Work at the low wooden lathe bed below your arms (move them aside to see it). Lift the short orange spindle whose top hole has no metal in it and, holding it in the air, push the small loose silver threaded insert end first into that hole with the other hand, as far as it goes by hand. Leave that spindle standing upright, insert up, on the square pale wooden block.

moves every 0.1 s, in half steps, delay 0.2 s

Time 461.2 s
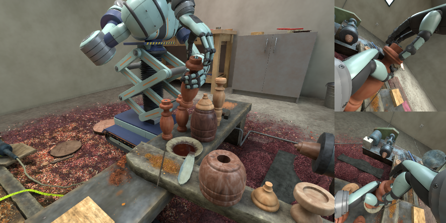C522 R528514399496598519566517427072t515505626i521592626m504594626r487596622e440501404 L515529396428518433432498573000t515457623i521445622m505449616r488443620e555529525

R495522510t500499500
R497512505
R497506503
hold
hold
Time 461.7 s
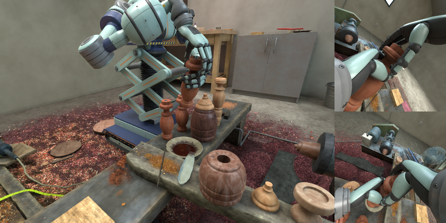C522 R528521401496598519565518426082t515498624i521595625m504595626r487596622e438504406 L514528396428518433432498573000t515457623i521445622m505449616r488443620e555529525

hold
Rt500503500i500497500m500497500r500497500
Rt500506500i500493500m500493500r500494500
Rt500509500i500491500m500490500r500491500
Rt500510500i500490500m500490500r500490500
Rt500510500i500490500m500490500r500489500
Rt500510500i500489500m500489500r500489500
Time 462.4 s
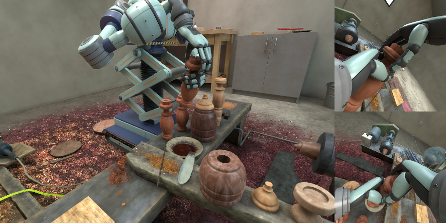C522 R527521401496598519565518426066t515505625i521587625m504586626r487588622e437504406 L514528396428518433432498573000t515457623i521445622m505449616r488443620e555529525

Rt500504500i500489500m500489500r500489500
Rt500497500m500500499r500489500
Rt500511499i500496499m500498499r500498499
Rt501526496i500491498m500496498r500499499
Rt502536492i499486497m500491498
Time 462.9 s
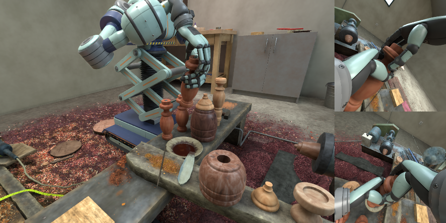C522 R528521401496598519565518426052t515509625i521575626m504577626r487573622e437504406 L514528396428518433432498573000t515457623i521446622m505449616r488443620e555529525

R498496501t502531493i499485497r501495499
Rt502529493i499480496m501486497r501494499
Rt501526493i499479495r501493499 Lt502486495
Ri499480495
Rt501527493 Lt501486495
Lt500486495
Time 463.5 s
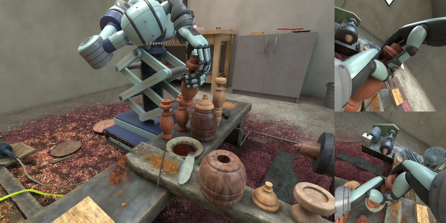C522 R527522401496598519565517426039t516520623i522573625m504575625r487574622e437505406 L514528396428518433432498573000t516457623i521445622m505449616r488444620e556528525

Lt499486495
Lt499490496i500504498m500501499r500502499
Lt500496499i500501500m500501500r500501500
R498492501497500500500 Lt500501500i500499500m500499500r500499500
R497492503496500498500
R495492504495500497500 Li500499500m500499500r500499500
R495492504495500497500 Lt500500499m500499500
R497492505495500497500t500527493r501493498 Lt500502500i500496501m500497501r500497500
